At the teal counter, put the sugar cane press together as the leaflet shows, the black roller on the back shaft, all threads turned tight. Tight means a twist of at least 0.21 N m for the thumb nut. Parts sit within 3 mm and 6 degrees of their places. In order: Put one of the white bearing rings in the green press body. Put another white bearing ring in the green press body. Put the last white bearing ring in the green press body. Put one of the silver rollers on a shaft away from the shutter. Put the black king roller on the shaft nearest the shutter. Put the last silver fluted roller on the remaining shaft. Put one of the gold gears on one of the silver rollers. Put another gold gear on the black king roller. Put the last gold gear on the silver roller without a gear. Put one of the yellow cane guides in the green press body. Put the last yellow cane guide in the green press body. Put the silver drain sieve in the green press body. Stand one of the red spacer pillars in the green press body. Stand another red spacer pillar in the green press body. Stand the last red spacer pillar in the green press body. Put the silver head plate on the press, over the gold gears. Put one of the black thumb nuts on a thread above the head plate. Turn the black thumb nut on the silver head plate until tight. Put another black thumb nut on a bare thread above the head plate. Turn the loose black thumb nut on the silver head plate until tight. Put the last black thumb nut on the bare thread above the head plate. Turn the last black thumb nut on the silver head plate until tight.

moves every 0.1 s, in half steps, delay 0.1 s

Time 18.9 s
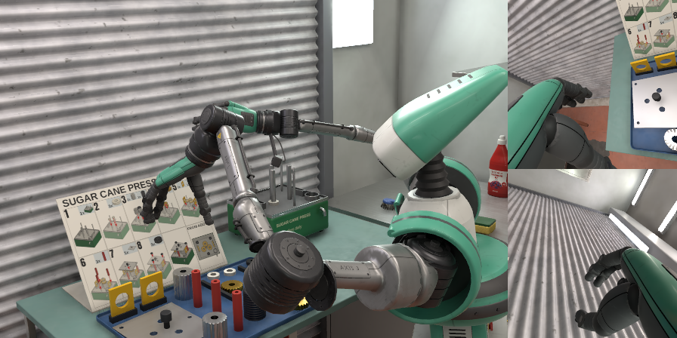C515 R464579641411527535455450426042t515518625i524575626m506575625r490540566l478540560e593596673 L459599539501600499595499467096t515512623i521394624m504394625r487393622l472396602e506593462

R503552471449502466500e493486495
R504544475459504473500
R505534481468504477500
R505526485476502482500
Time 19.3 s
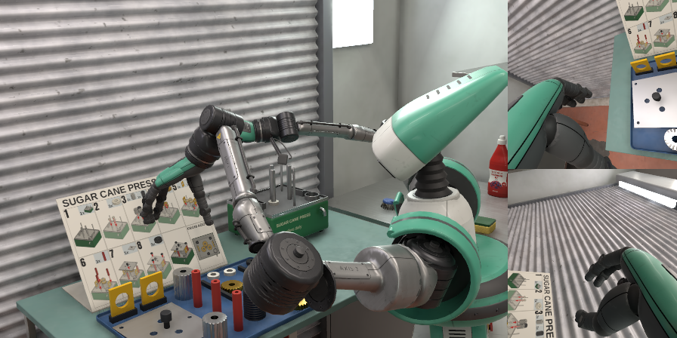C515 R464590635420556522442439447042t515518625i524575626m506575625r490540566l478540560e591594672 L459599539501600500595499467096t515512623i521394624m504394625r487393622l472396602e506594462

R504516489486502488500
R503506495493500495500
hold
R500498500
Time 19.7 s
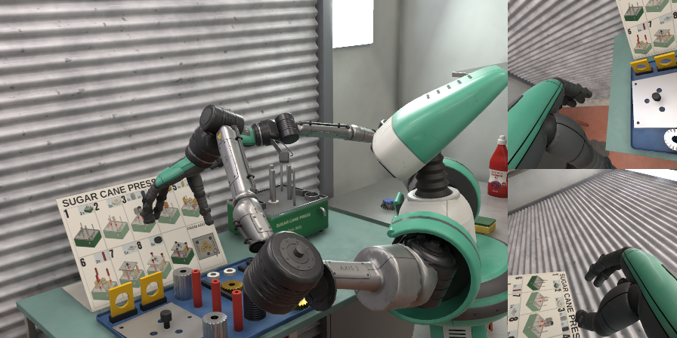C515 R465593633425564517437438453042t515518625i524575626m506575625r490540566l478540560e591594672 L459599539501600499595499467096t515512623i521394624m504394625r487393622l472396602e506594462

hold
R500500500
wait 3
R502500500
hold
hold
R500516502500498498500
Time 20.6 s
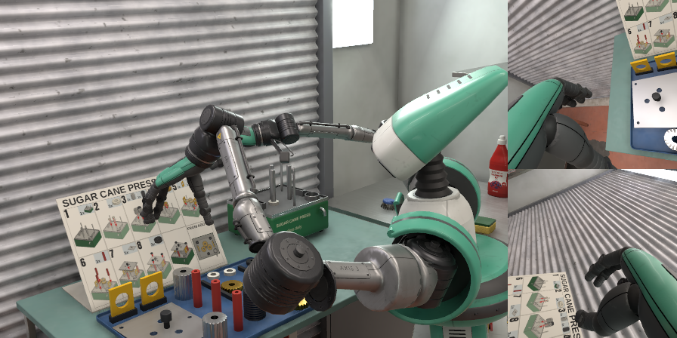C515 R465593633425564517437438453042t515518625i524575626m506575625r490540566l478540560e591594672 L459599539501600500595499467096t515512623i521394624m504394625r487393622l472396602e506594462

R503532506501496494500
R504536511501488486500
R507526517502480479500
R509520519501474473500
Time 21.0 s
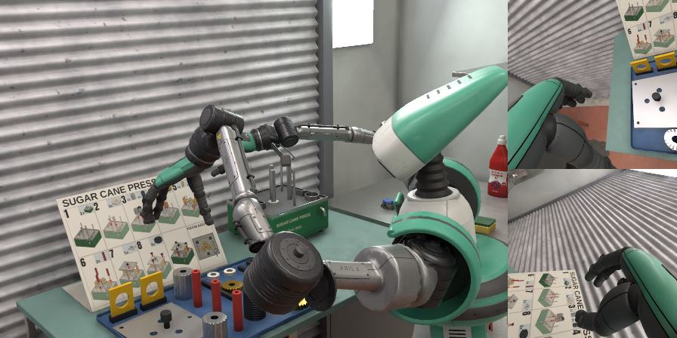C515 R466600635429570512436444447042t515518625i524575626m506575625r490540566l478540560e592595672 L459599539501600500595499467096t515512623i521394624m504394625r487393622l472396602e506594462

R509520519501470471500t500501500i500499500
R509522517501470471500
R509524517501470471500
R509522517501470471500
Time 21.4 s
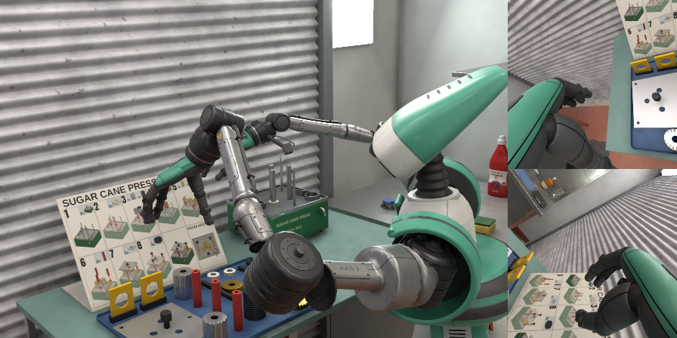C515 R468605639443582501438458434041t515519625i524574626m506575625r490540566l478540560e588596672 L459599539501600499595499467096t515512623i521394624m504394625r487393622l472396602e506594462

R509522519501470471500
R509522517503470473500
R509524517505472473500m500499500
R507522517509472472500
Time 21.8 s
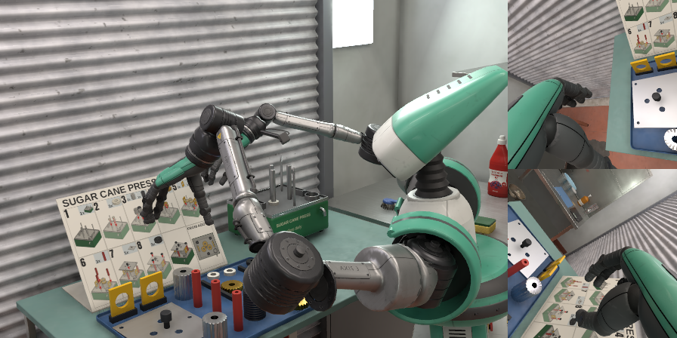C515 R471610642461592492446470421041t515519625i524574626m506575625r490540566l478540560e580596669 L459599539500600499595499467096t515512623i521394624m504394625r487393622l472396602e506594462

R507526517511472472500
R507524517512472474500
R507526515512472474500
R507530515512472474500
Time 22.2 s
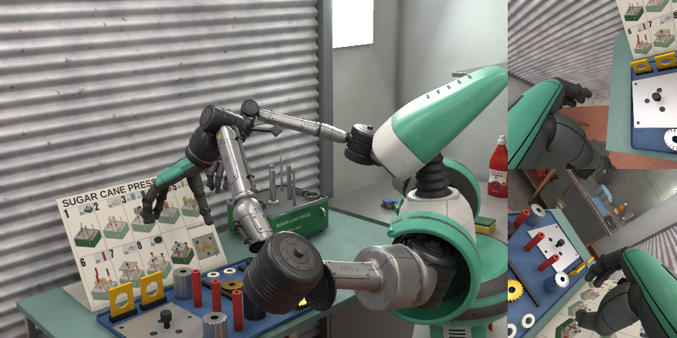C515 R473615645478597493457484411040t515519625i524574626m506574625r490540566l478540560e571595665 L459599539500600499595499467096t515512623i521394624m504394625r487393622l472396602e506594462

R506536513512472474500
R506546511512474476500
R504558509510478478500
R504582509508486486500e482524489
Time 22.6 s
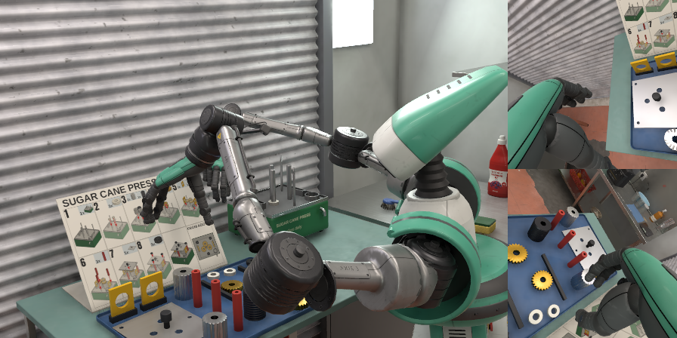C515 R475625648498600498475498403040t515519625i524574626m506574625r490540566l478540560e557596656 L459599539500600499595499467096t515512623i521394624m504394625r487393622l472396602e506594462

R503602508e504532513
R505616505
R502618502
R500618500
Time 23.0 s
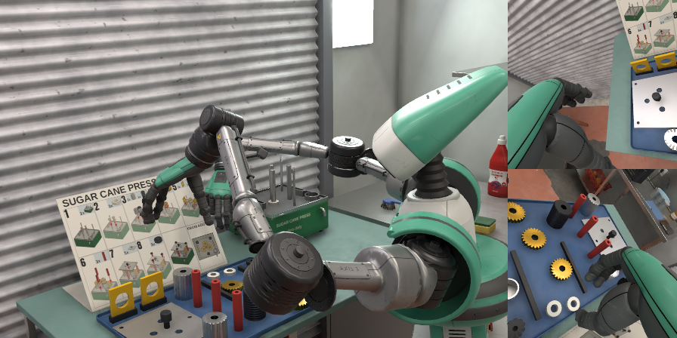C515 R476647649500600500477500403040t515519625i524574626m506574625r490540566l478540560e558604659 L459599539501600499595499467096t515512623i521394624m504394625r487393622l472396602e506594462

R500616500
R500606500e498538502
R500590500
R500554500
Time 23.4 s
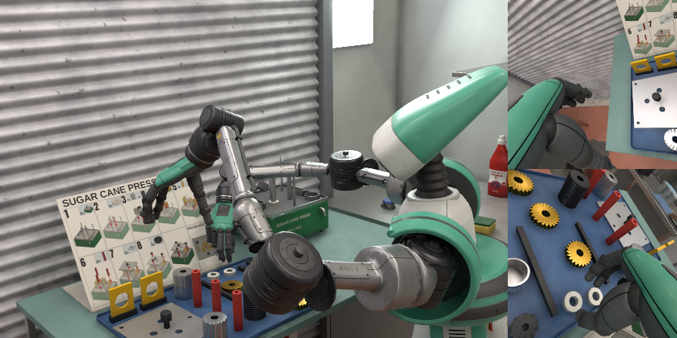C515 R476669649500600500477500403040t515519625i524574626m506574625r490540566l478540560e558612659 L459599539501600500595499467096t515512623i521394624m504394625r487393622l472396602e506593462

hold
hold
hold
hold
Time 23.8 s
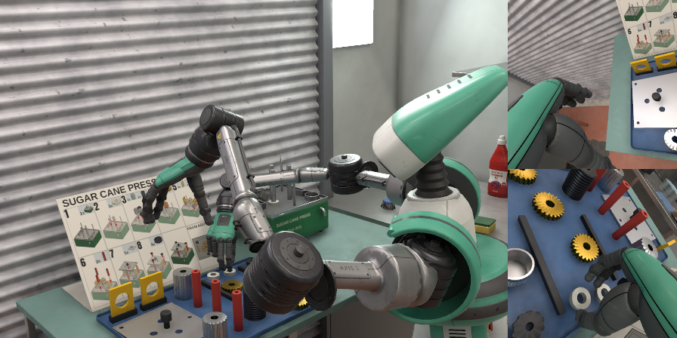C515 R476671649500600500477500403040t515519625i524574626m506574625r490540566l478540560e558614659 L459599539501600499595499467096t515512623i521394624m504394625r487393622l472396602e506593462

hold
R500498498
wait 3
R500510500
R500522500t500503500i500495500m500497500
R500528500500500498500t500506500i500493500m500495500
R500524500i500493500m500495500
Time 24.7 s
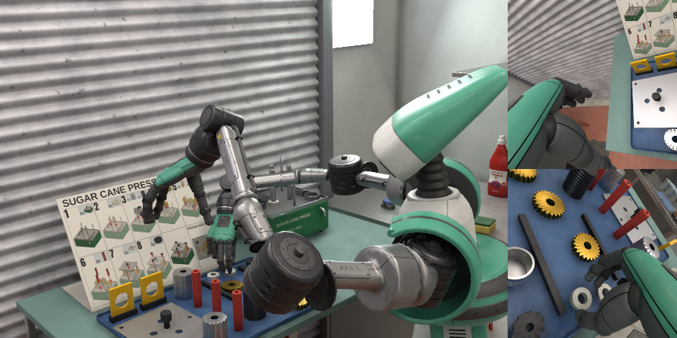C515 R475674649500600500477500403037t515520625i524572626m506573625r490540566l478540560e558615659 L459599539501600500595499467096t515512623i521394624m504394625r487393622l472396602e506593462

R500514500t500505500i500493500m500495500
Rt499500500i500493500m500495500
Ri499498499m500495500
Rt500502500i499496499m500499500
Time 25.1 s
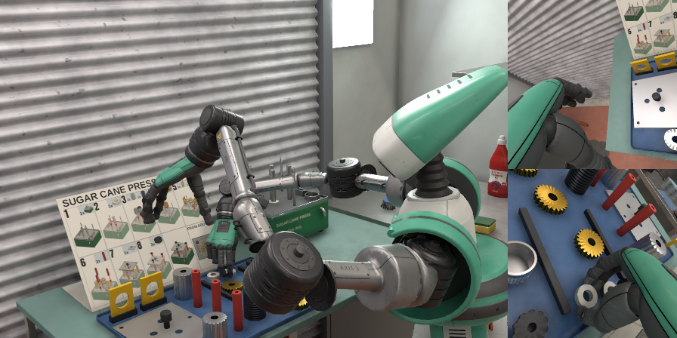C515 R475676649500600500477500403029t515523625i524566627m506567626r490540566l478540560e557616658 L459599539501600500595499467096t515512623i521394624m504394625r487393622l472396602e506593462

Rt501508498i499495498m500499499r500500499
R500502502t501513497i499493498m500497498r500500497l501500498
Rt502515497i499492498m500495498
R500498500r500500497l501501497 L500496500
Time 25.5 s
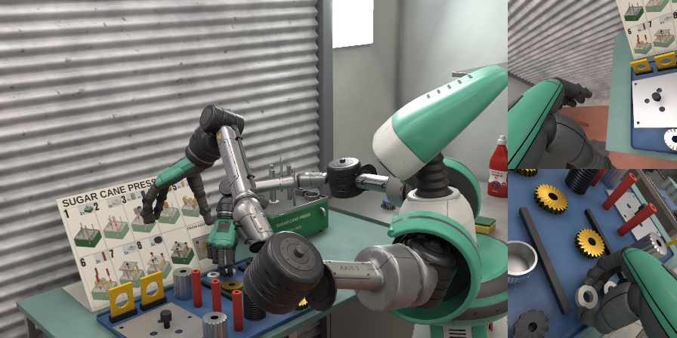C515 R475676649501600500477500403026t515524624i524565626m506566625r490540564l479540559e557616659 L459599539501600499595499467096t515512623i521394624m504394625r487393622l472396602e506593462

R500488500i499492498r500500497e504506499 L502486500e495500505
R500474500500500502500l501500498e505504493 L504474499e494494509
R500460500t501511497r500500497l500500498e504494487 L504462499e496484511
R502450500t501509498i499493499m500496499l500500498e501482482 L504450499500500502500e498474513
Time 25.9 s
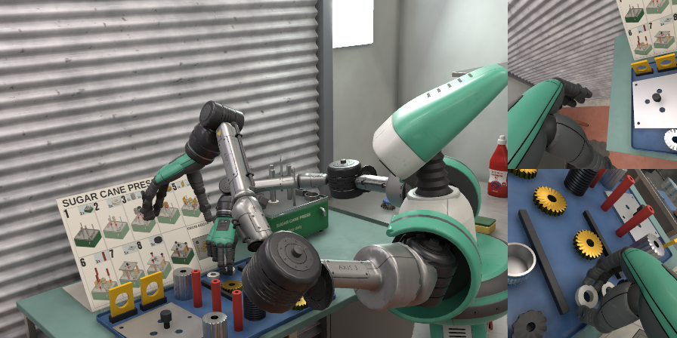C515 R475673649500600500477500403026t515525625i524565626m506566625r490540561l479540556e558616657 L459595539501600500595499467096t515512623i521394624m504394625r487393622l472396602e505592463

R504446497500500500500r500501497l500500498e496478480 L502446498e499470514
R500442500r500501497l500501498e496468480 L500442500e499464514
R498454500i499494498l500501498e494466479 L500454500e502464510
R500460500e495468481 L498462500e501468508
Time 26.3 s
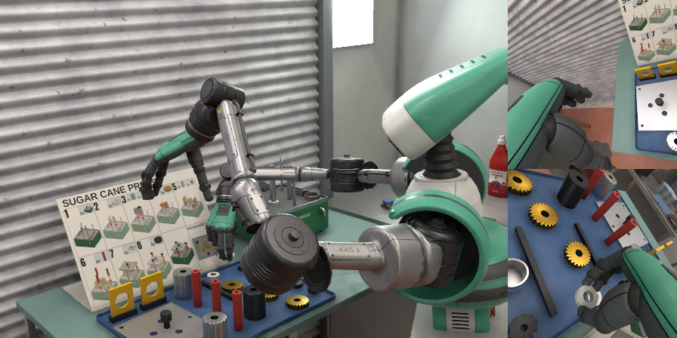C515 R475662649499600500477500403026t515524624i524565626m506566625r490541558l478541553e557610654 L460584538500600500595500468096t515512623i521394624m504394625r487393622l472396602e505585466

R500462500t502510498r500501499l500501499e495466481 L498462500e503468506
R500458500e495462481 L500458500e503466506
R500460498e495460481 L502460500e503466506
R500458498e495460483 L502458500e501464506
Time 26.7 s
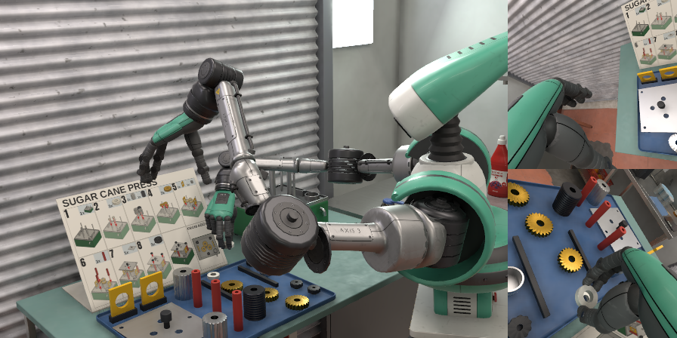C515 R475654649500600500477500403026t515524625i525565626m506566625r490542557l478542552e556603650 L459576538500600500595500468096t515512623i521394624m504394625r487393622l472396602e506578468

R500460500e495460483 L500460500e501466506
R500460502e493460483 L498460500e501466506
R500460500e493458483 L498460500e501466506
R500458498e493456483 L500458502e501464506
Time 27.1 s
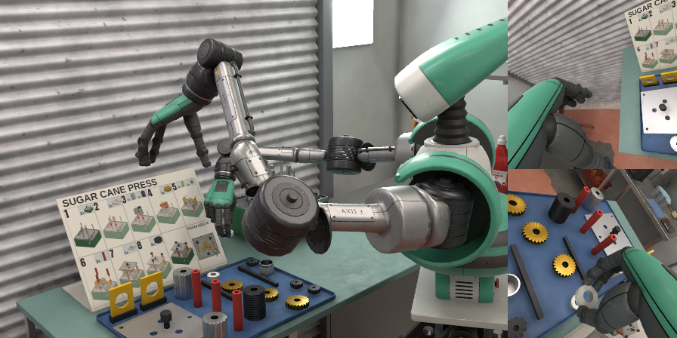C515 R475645649500600500477500403026t515524625i525565626m506566625r490542557l478542552e555595646 L459568538500600500595500468096t515512623i521394624m504394625r487393622l472396602e506571469

R500460500e493456483 L500458500e501464506
R500462500e493458483 L500462500e499468506
R500460500e493456485 L500460500e499468508
R500458498e493454485 L498458500e497466509
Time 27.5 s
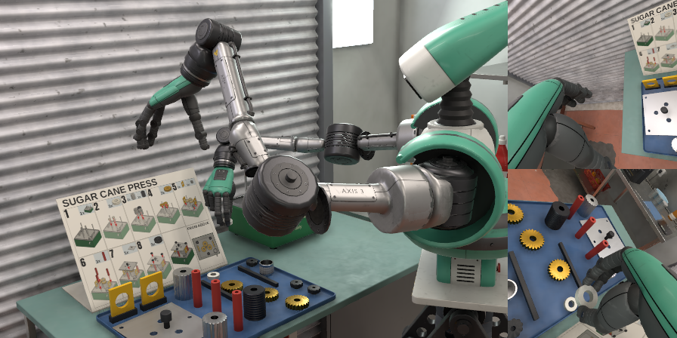C515 R475637649500600500477500403026t515524625i525565626m506566625r490542557l478542552e553586643 L459559539500600500595500468096t515512623i521394624m504394625r487393622l472396602e506564470

R502458500e493452485 L498458500e497466509
R502464500e491452483 L500464500e497470507
R500472500e491460485 L500472500e497480507
R500484498500500500500 L500484500e496494511
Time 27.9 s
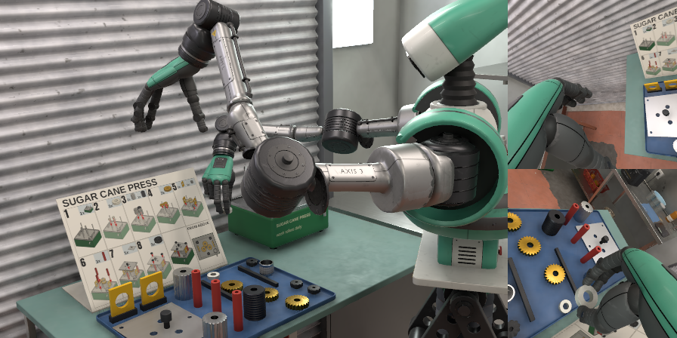C515 R475629649500600500477500403026t515524625i525565626m506566625r490542557l478542552e552577640 L459551539500600500595500467096t515512623i521394624m504394625r487393622l472396602e505558472

L500496500500500498500
hold
hold
hold
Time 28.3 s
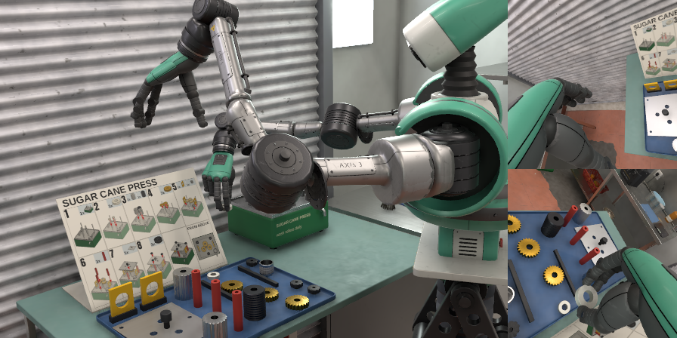C515 R475629649500600500477500403026t515524625i525565626m506566625r490542557l478542552e552576640 L459550539501600499595499468096t515512623i521394624m504394625r487393622l472396602e505559473

hold
hold
B504505501
B511514501
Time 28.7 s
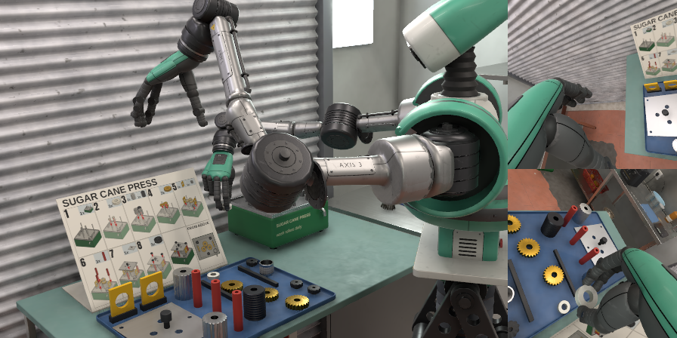C515 R475628649500600500477500403026t515524625i525565626m506566625r490542557l478542552e551576639 L459550539501600499595499468096t515512623i521394624m504394625r487393622l472396602e505559473

B517521501
B517520501
B511513501
hold
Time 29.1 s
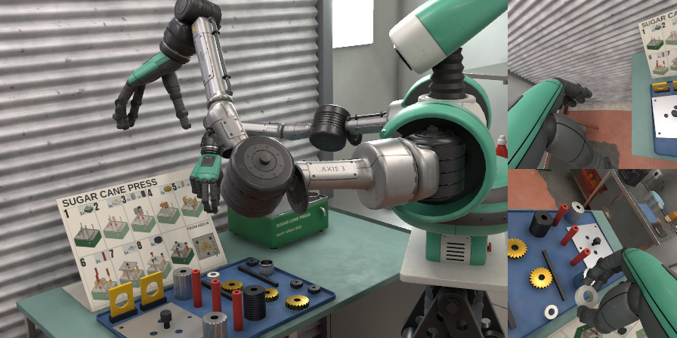C515 R464629642501600500478500403026t515524625i525565626m506566625r490542557l478542552e543576634 L448551532501600500595499468096t515512623i521394624m504394625r487393622l472396602e497558467

hold
hold
hold
hold
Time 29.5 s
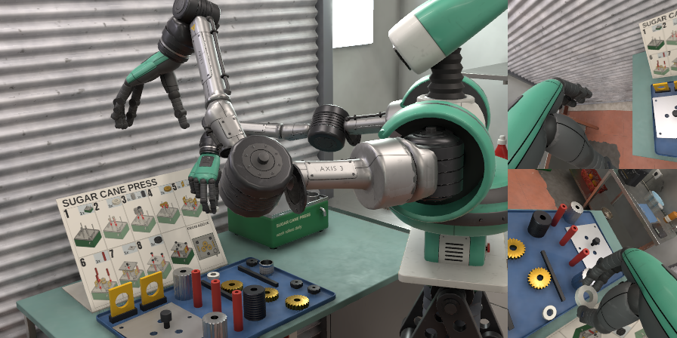C515 R468628644499600500477500403026t515524625i525565626m506566625r490542557l478542552e543576635 L452549534500600499595500468096t515512623i521394624m504394625r487393622l472396602e497558468

hold
hold
hold
hold
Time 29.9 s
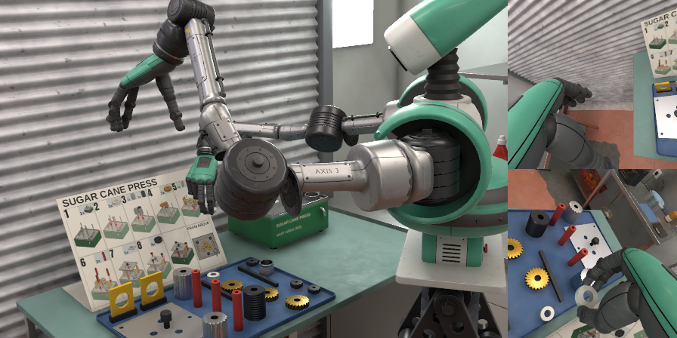C515 R465629643500600500478500403026t515524625i525565626m506566625r490542557l478542552e543576634 L449551532501600500595499468096t515512623i521394624m504394625r487393622l472396602e497558467

hold
R505484507500504500500
R504474513500508500500
R512476530500520500500 L495502497
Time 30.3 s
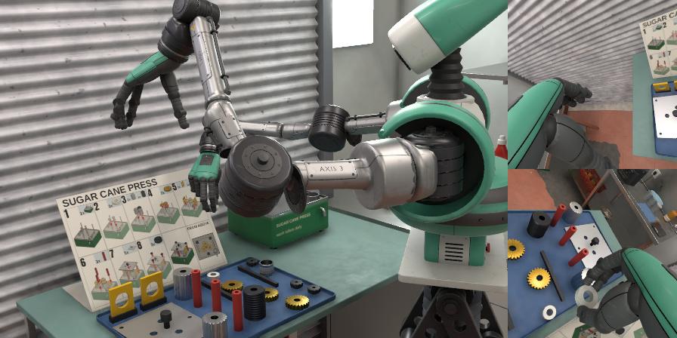C515 R467626645500600500475500403026t515524625i525565626m506566625r490542557l478542552e545577637 L451550533501600499595499468096t515512623i521394624m504394625r487393622l472396602e497558467

R522484545500532500500
R531488558500538500500
R533490561498540500500
R533492561498540500500
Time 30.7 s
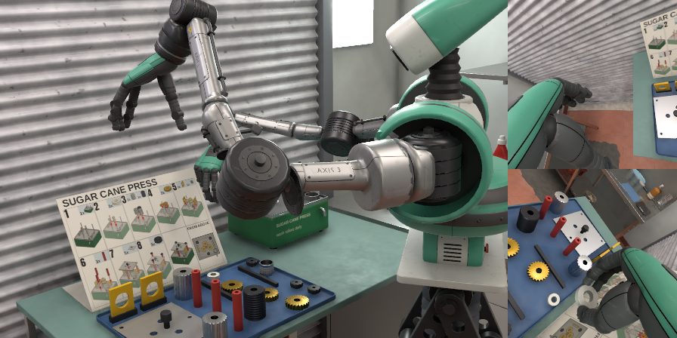C515 R471623653500600500456500410026t515524625i525565626m506566625r490542557l478542552e553582644 L450550533501600500595499468096t515512623i521394624m504394625r487393622l472396602e497559467

R531492558500540500500
R529492558500540500500
R529492558500540500500
R529492560500540500500
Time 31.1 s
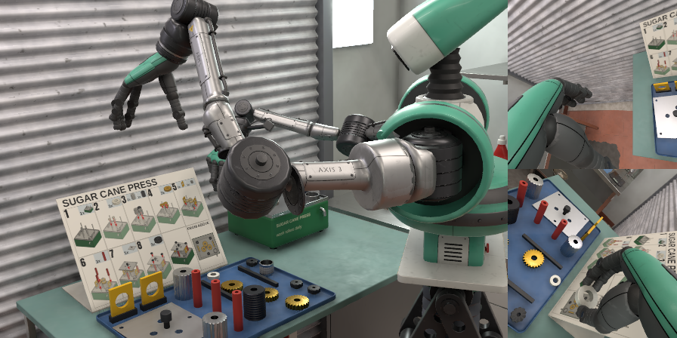C515 R478622667500600500430500429026t515524625i525565626m506566625r490542557l478542552e567587653 L450550533501600500595499468096t515512623i521394624m504394625r487393622l472396602e497559467

R529492560500540500500
R531492560500540500500
R531492560500540500500e549496524
R529494560500540500500
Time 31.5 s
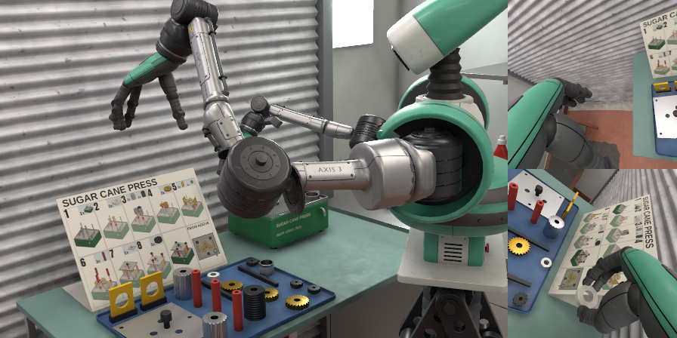C515 R484620679500600500413500451026t515524625i525565626m506566625r490542557l478542552e576587658 L450550533501600499595499468096t515512623i521394624m504394625r487393622l472396602e497559467

R529492560500540500500
R529492558500540500500
R529492558502540500500
R531492560500540500500
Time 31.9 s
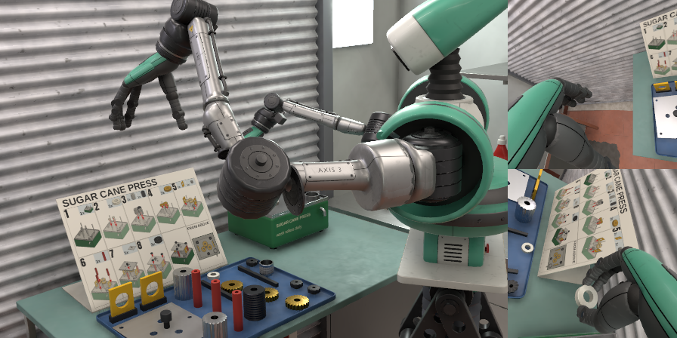C515 R490619691500600500402500478026t515524625i525565626m507566625r490542557l478542552e584586661 L450550533501600499595499468096t515512623i521394624m504394625r487393622l472396602e497559467

R531492560500540500500
R529492560500542500500
R529492560502542500500
R529492558500540500500
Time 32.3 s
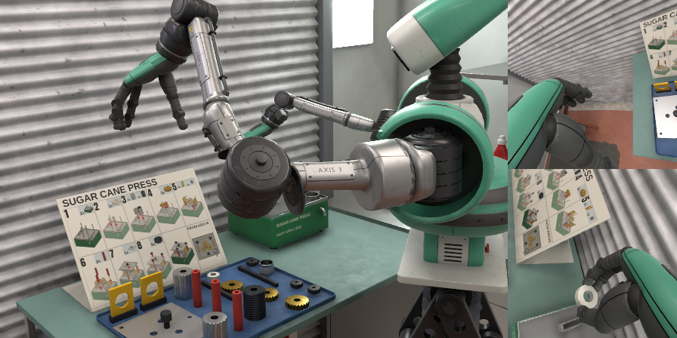C515 R496617704500600500400500507026t515524625i525565626m507566625r490542557l478542552e590585663 L450550533501600499595499468096t515512623i521394624m504394625r487393622l472396602e497559467

R529492558500540500500
R529492560500540500500
R529492560502540500500
R531492560502540498500
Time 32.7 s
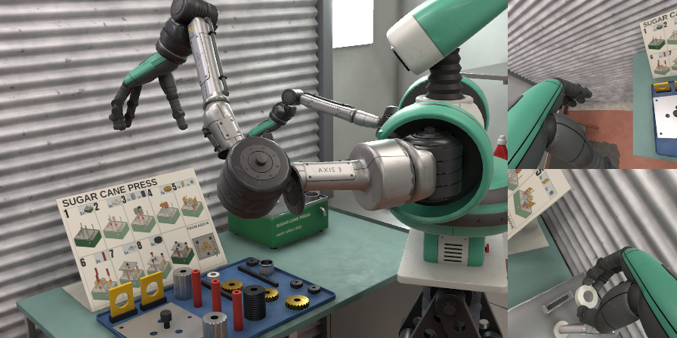C515 R501616716500600500406500534026t515524625i525565626m507566625r490542557l478542552e593583664 L450550533501600499595499468096t515512623i521394624m504394625r487393622l472396602e497559467

R531492560500540498500t503511498m499495498r500501499
R529492560500540500500
R526494556502538500500
R523506549502534500500t501512497i499493498l501500499
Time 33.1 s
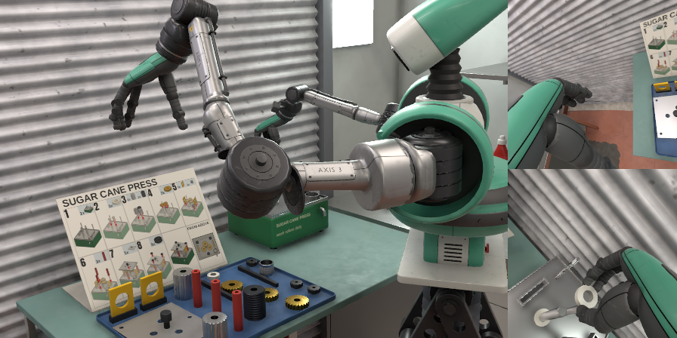C515 R507614728500600500419500559026t517524625i525565626m506565625r490543556l478542552e593581664 L450550533501600499595499468096t515512623i521394624m504394625r487393622l472396602e497559467

R519514537500526500500t501514497m500495498
R512514520500514500500
Rt501510498i499494499m500497499
hold
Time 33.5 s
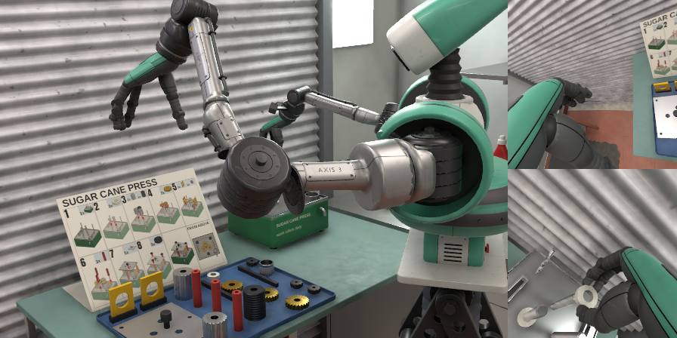C515 R510617733500600499427500568026t517525625i525565626m506566625r490543556l479542551e592581664 L450550533501600499595499468096t515512623i521394624m504394625r487393622l472396602e497559467

R500498500502500500500t500510498
hold
hold
R498510500498500502500
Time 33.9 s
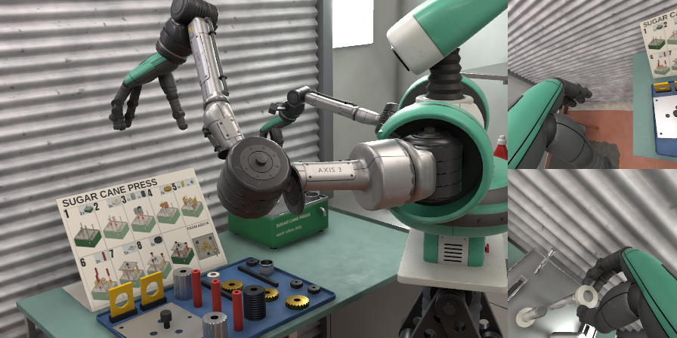C515 R510616733500600500427500568026t516525625i525565626m506566625r490543556l479542551e593581664 L450550533501600499595499468096t515512623i521394624m504394625r487393622l472396602e497559467

R494520499495502507500
R494522499
R498516500498500502500
R500514500
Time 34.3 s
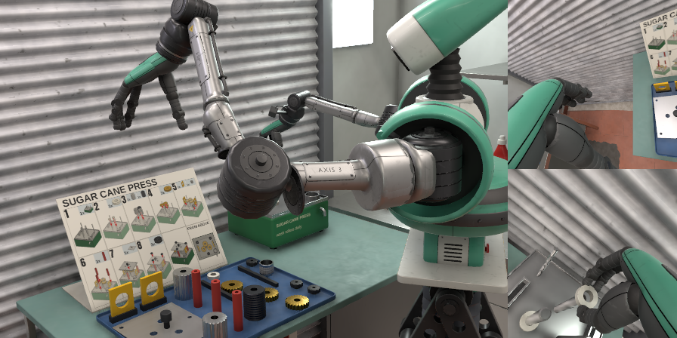C515 R509620733497600498427499569026t516525625i525565626m506566625r490543556l479542551e592583664 L450550533501600499595499468096t515512623i521394624m504394625r487393622l472396602e497559467

R500516500
R500530498
R502548500
R500568500e501514496
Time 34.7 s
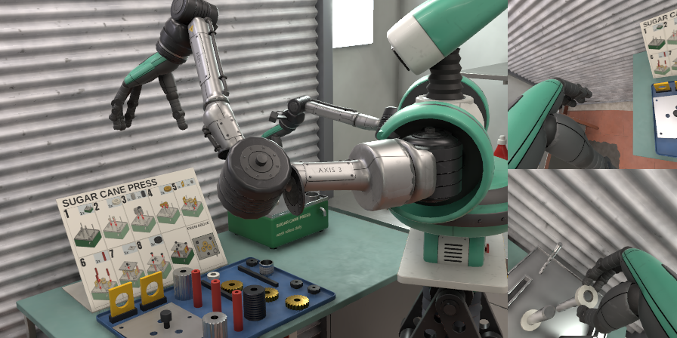C515 R509626733497600498427499569026t516525625i525565626m506566625r490543556l479542551e592585663 L450550533501600500595499468096t515512623i521394624m504394625r487393622l472396602e497559467

R500578502
R502574502
R502560500
R500542500
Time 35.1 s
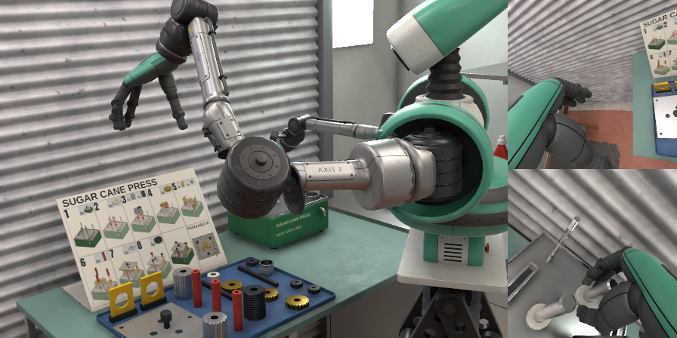C515 R509641733497600498427499569026t516525625i525565626m506566625r490543556l479542551e591588662 L450550533501600499595499468096t515512623i521394624m504394625r487393622l472396602e497559467

R500530502
hold
R500504500
hold
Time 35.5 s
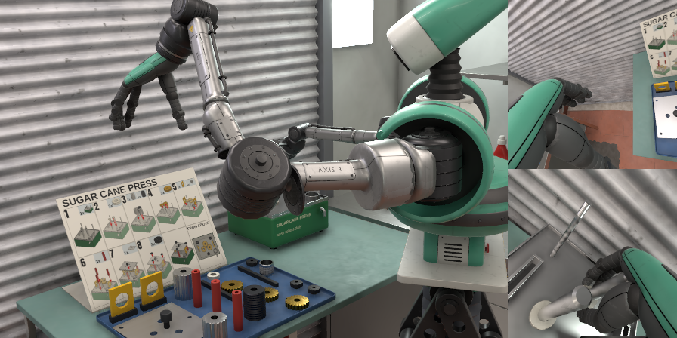C515 R509644733497600498427499569026t516524625i525565626m506566625r490543556l479542551e590590661 L450550533501600499595499468096t515512623i521394624m504394625r487393622l472396602e497559467

hold
Rt500505499i499497499m500498499
Rt500501500i500499500m500499500
R502498502t500499500i500501500m500501500
R502494502t500499500i500502500m500502500
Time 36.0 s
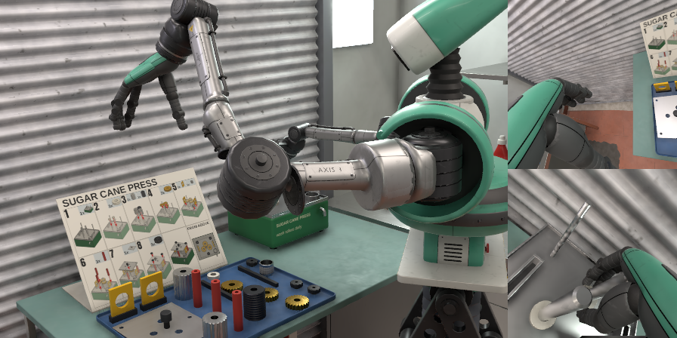C515 R509644733497600498427499569027t516524625i525565626m506566625r490543556l479542551e590590661 L450550533501600499595499468096t515512623i521394624m504394625r487393622l472396602e497559467

R500478500t500498500i500503500m500503500
R500460500t500497500i500503500m500503500
R500436500t500494500i499510499m500507500r500500503l500498503
R502426500t499496500i499508499r500499504l500499503
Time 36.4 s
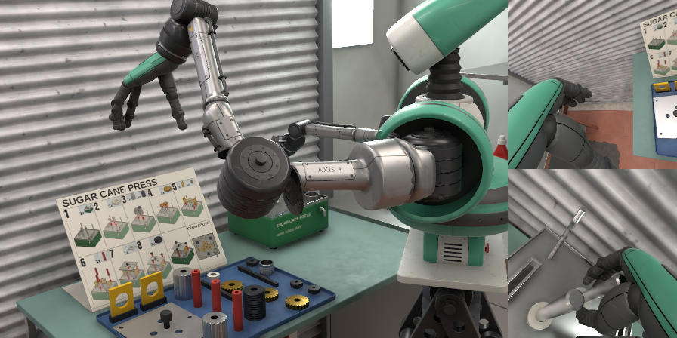C515 R509639733497600498427499569034t516521625i525569626m506570625r490543556l479542551e592587662 L450550533501600499595499468096t515512623i521394624m504394625r487393622l472396602e497559467

R500432500t499499500i499505499r500498507l501498506
R500450500l500499504
R500474500i500499500r500500504l500500503
Rr500500502l500500502
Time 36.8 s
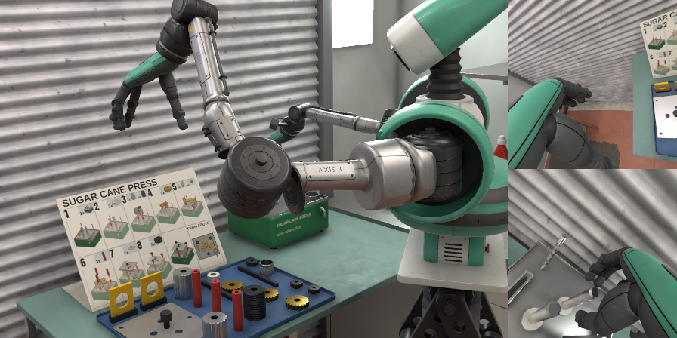C515 R509627733497600498427499569042t515518625i524576625m506575625r490541563l479540557e593584664 L450550533501600499595499468096t515512623i521394624m504394625r487393622l472396602e497559467

Rr500500502
hold
Rr500500502l500500501
R500498498
Rl500499501
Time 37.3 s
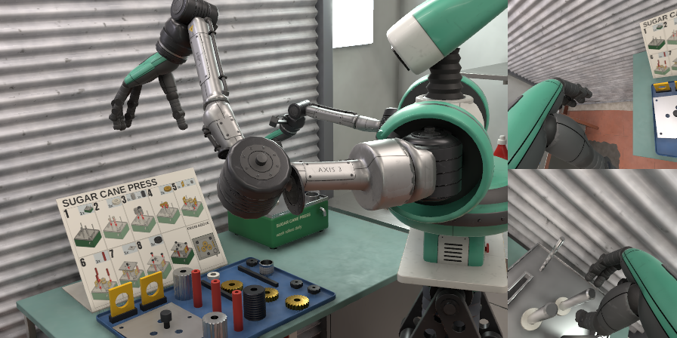C515 R509627733497600498427499569041t515519625i524575625m506575625r490541566l478540559e593584664 L450550533501600499595499468096t515512623i521394624m504394625r487393622l472396602e497559467

Rt500497500i499505501m500496498
Rt500488501i497515502m499483488r500499500
Rt500477500i494521500m499470468
Rt500473498i493522498m500475458
